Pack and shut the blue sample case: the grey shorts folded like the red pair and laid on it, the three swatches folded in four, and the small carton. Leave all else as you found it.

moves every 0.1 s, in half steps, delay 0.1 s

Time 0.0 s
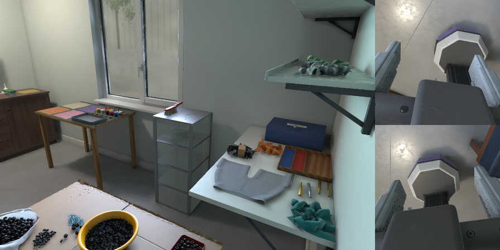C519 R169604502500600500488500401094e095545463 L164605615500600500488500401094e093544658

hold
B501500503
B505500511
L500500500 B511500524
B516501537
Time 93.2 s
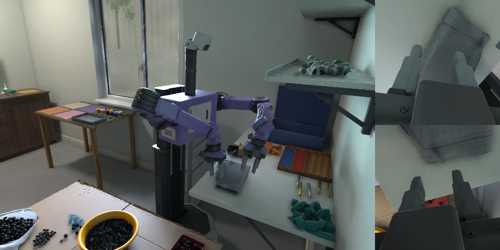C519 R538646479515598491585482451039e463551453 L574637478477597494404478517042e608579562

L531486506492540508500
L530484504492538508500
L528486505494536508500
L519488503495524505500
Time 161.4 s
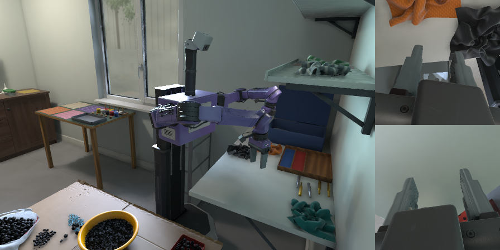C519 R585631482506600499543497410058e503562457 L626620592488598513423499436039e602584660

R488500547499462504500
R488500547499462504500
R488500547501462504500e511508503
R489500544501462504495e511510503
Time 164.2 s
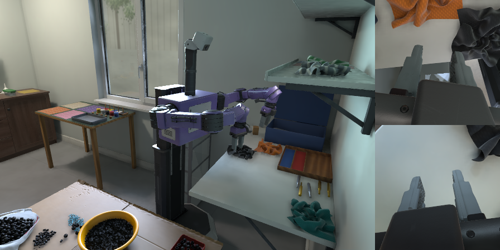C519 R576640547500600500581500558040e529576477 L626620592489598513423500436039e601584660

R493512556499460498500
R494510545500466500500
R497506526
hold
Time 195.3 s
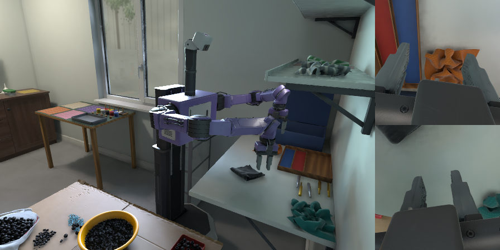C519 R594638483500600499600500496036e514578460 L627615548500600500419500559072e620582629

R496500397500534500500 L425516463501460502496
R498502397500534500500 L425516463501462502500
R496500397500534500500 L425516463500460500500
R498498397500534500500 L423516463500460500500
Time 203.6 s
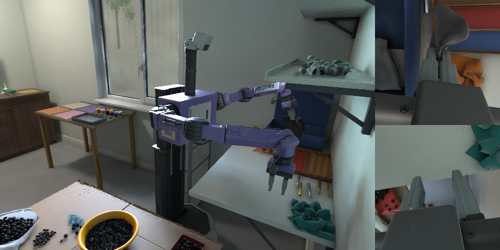C519 R593638440500600499586500449039e511579458 L671606585542591496439525425006e607583655

L584494564503492495500
L584494564503492495500
L584494564503492495500
L584494564503492495500
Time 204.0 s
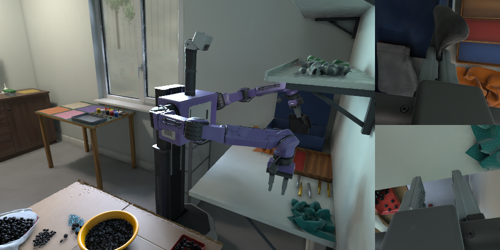C519 R593638440500600499586500449039e511579458 L686605596544590499443527422006e607583655

L584494564503492495500
L584494562503492495500
L584494562503492495500
L580500563504496493500e518496476
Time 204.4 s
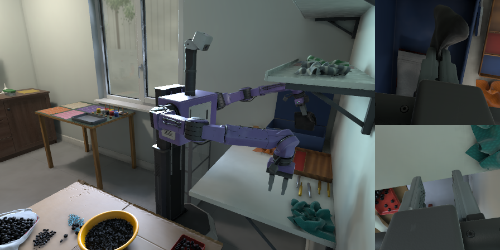C519 R593638440500600499586500449039e511579458 L701604608545589503447529420006e609581652

L576510564504498493500e513504480
L572516565504500493500
L570518566504500491500
L570518566506502490500
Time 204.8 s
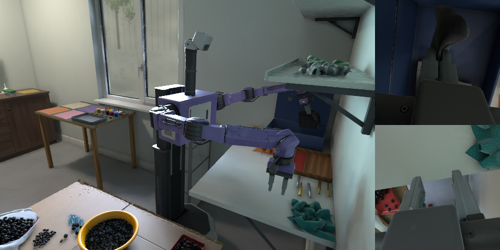C519 R593638440500600499586500449039e511579458 L714606620548588505449533420006e612581647

L567516562506502490500
L547510541
L524504518
hold
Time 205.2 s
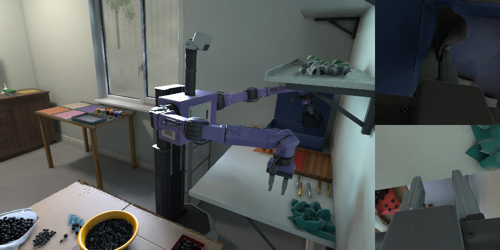C519 R593638440500600499586500449039e511579458 L724609630552585507450537422006e615580642

hold
hold
hold
L500500500
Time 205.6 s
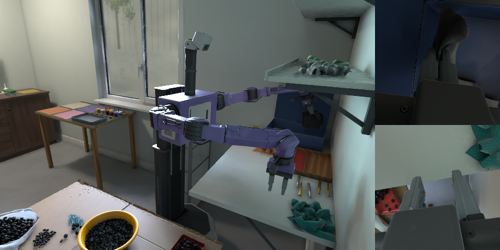C519 R593638440500600499586500449039e511579458 L724609630552585507450537422006e615580642

hold
hold
hold
hold
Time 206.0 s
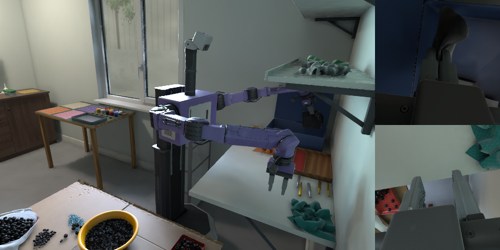C519 R593638440500600499586500449039e511579458 L724609630552585507450537422006e615580642

hold
hold
hold
hold
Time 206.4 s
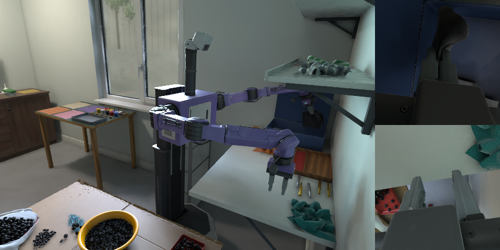C519 R593638440500600499586500449039e511579458 L725609630552585507450537422006e615580642

hold
hold
hold
hold
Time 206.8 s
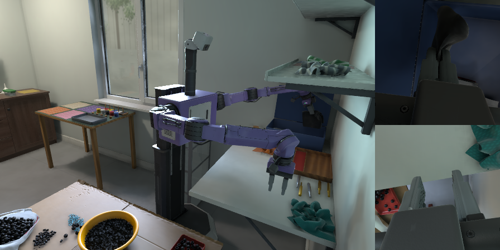C519 R593638440500600499586500449039e511579458 L725609630552585507450537422006e615580642

hold
hold
hold
hold
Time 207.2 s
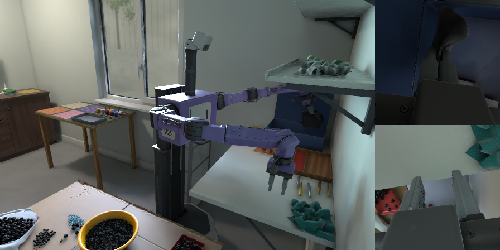C519 R593638440500600499586500449039e511579458 L725609630552585507450537422006e615580642

hold
hold
hold
L511524511501500498500
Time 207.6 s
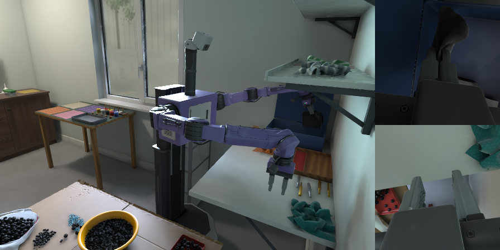C519 R593638440500600499586500449039e511579458 L725609630552585507450537422006e615580642

L523548523503500495500
L534568532503500495500
L534572532503500495500
L526570526503500497500
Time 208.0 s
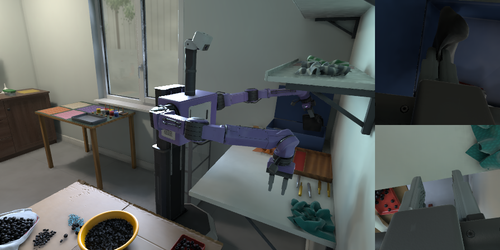C519 R593638440500600499586500449039e511579458 L728617634554584508451539422006e616581640

L515566519503500497500
L508564514504500499500
L505562511504498499500
L500560500503498503500
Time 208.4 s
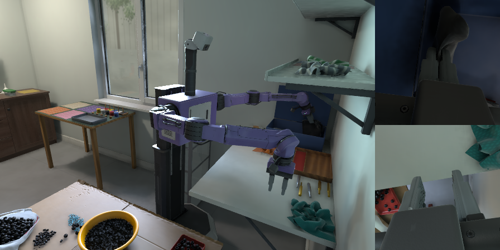C519 R593638440500600499586500449039e511579458 L731629637555583510451541423006e617584638

L492554486502496508500
L480546466499496511500
L471542454497496511500
L466548443494498514500
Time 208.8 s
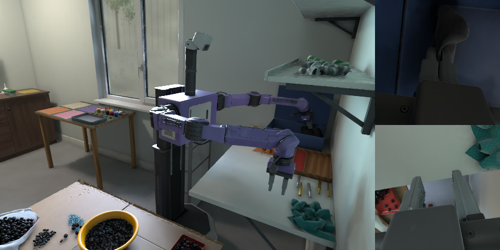C519 R593638440500600499586500449039e511579458 L730639634551585512451540422006e618586636

L463558442490498517500
L465568441486498516500
L466572443483498515500e499522496
L473562454484500511500
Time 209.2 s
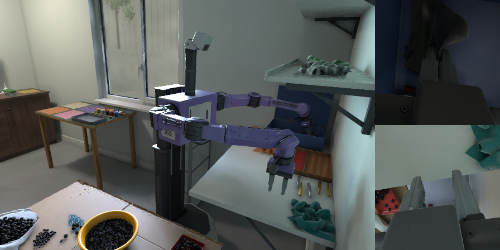C519 R593638440500600499586500449039e511579458 L724649624543590507449530420006e618588635

L478548467488500508500
L489526482493500504500
hold
hold
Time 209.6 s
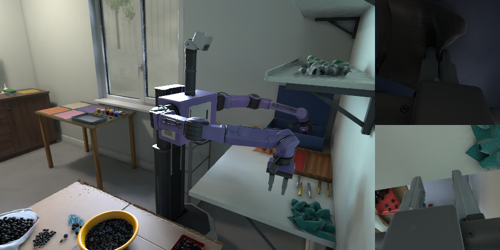C519 R593638440500600499586500449039e511579458 L721657619539592501448523418006e618591635

hold
L498498499498500501510
L496498495498500501509
L496496493497500503500
L496496493497500503507
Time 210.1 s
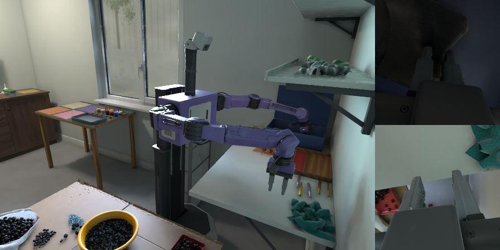C519 R593638440500600499586500449039e511579458 L720657618538592500448522418015e618591635

L496496493
L493498491497500503500
L490498486493500504500
L488498478487500506500
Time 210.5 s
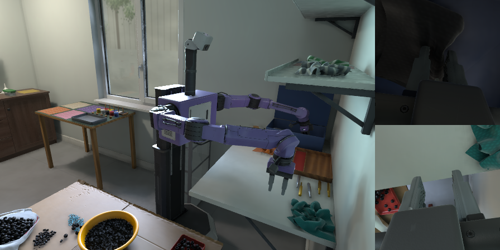C519 R593638440500600499586500449039e511579458 L720657617537593498447520417022e618590635

L484500473483500507500
L484498473481500507504
L486482481
L489460489493500504504
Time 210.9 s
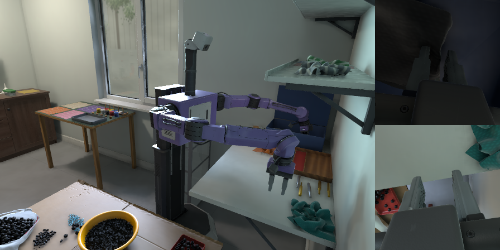C519 R593638440500600499586500449039e511579458 L717657613534594490447510416026e618590636

L491444496
L492436500501500502505
L488426508502500506500
L484414517503500512505
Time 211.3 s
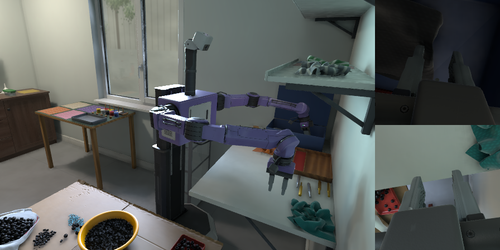C519 R593638440500600499586500449039e511579458 L716650611532594487447507416036e617588639

L478406527504500515500
L474404528505500517500
L462422527508502523500
L447442525514504527500e504488493
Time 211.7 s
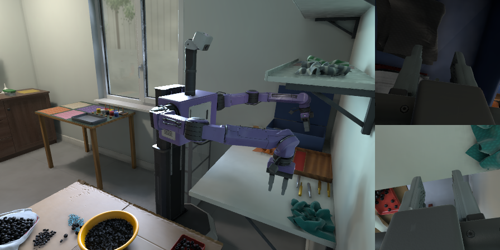C519 R593638440500600499586500449039e511579458 L712633615525596489446504416040e617583639

L436460524517504531500
L432464525517504531500
L432464525517504531500
L434464522517506531500
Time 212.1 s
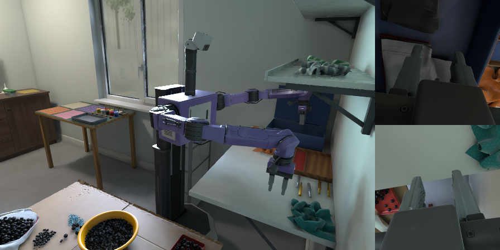C519 R593638440500600500586500449039e511579458 L702624619508600497444502417040e616581639

L454474515512504522500
L477488506
L494498502
hold
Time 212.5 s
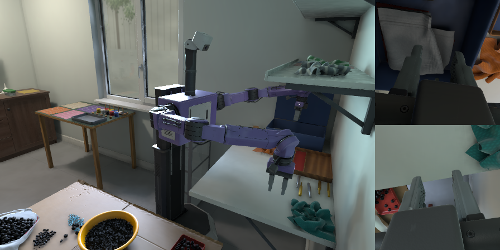C519 R593638440500600499586500449039e511579458 L693619622495600504442500419040e616579640

hold
B501500500
B509500500
B522500500
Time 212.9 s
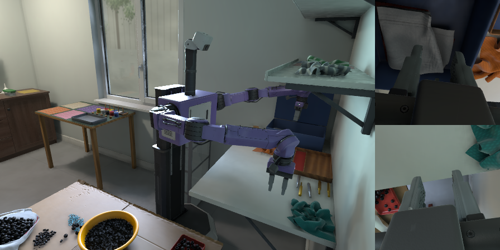C519 R593638440500600499586500449039e511579458 L693619622494600504442500419040e616579639

B532500500
B530500501
B517500501
hold
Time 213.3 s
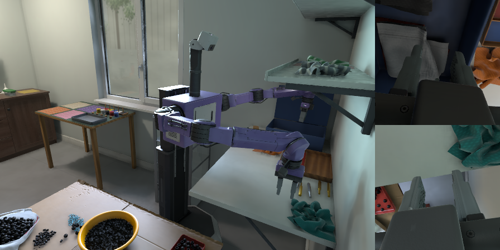C519 R599638434500600499586500449039e519579451 L700619616495600504442500419040e624579632

hold
hold
hold
hold
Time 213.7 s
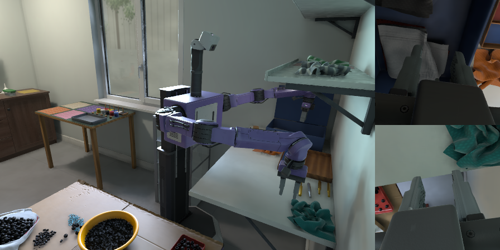C519 R601637434500600499586499450039e520579450 L701618616495600504442500418040e625579632

hold
hold
hold
hold
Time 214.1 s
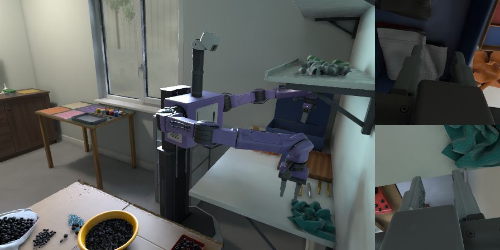C519 R602639432499600500586500449039e520579450 L702619614494600504442500419040e625579632

hold
hold
R510532497499500498497 L475500476500508500500
R515564496498500494494 L445500453499514498500
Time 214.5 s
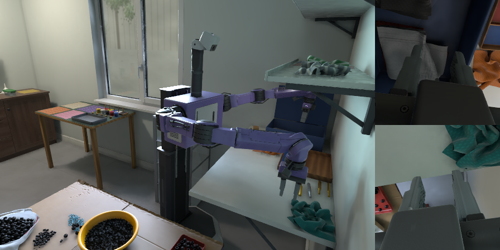C519 R602638433500600500586500449039e520579450 L702619614494600504442500419040e625579632

R523592494496500493500 L424500434498520499500
R523596492495500491500 L418502429498520499500
R517588493 L420500429498520499500
R509576495e507546509 L421502431498520499497
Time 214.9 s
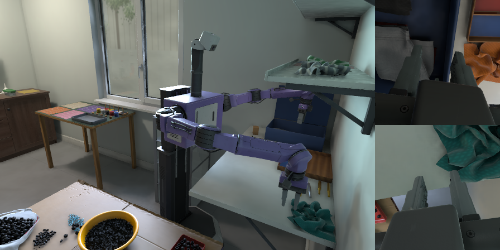C519 R605651432503600498586497449033e522585452 L691619605496600504434501425040e620581640

R504550499e506534507 L421500431498522501500
R500530500e505522503 L420502429498522501500
R500514500e502506501 L422500426498520501500
R500512500500500500493 L425502423498518501500
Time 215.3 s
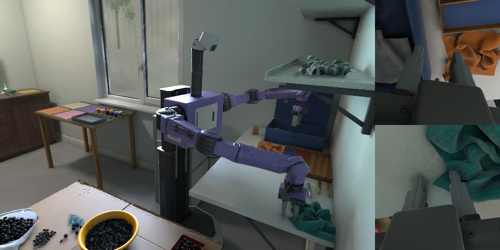C519 R606662431504600498586495449033e524592453 L678619592498600504425501434037e617583644

R502508499499500498500 L427500423498518501500
R505508496499500498493 L428502420498518501500
R507508494497500497500 L428500420498518501500
R509508493498500499492 L430500420498518501500
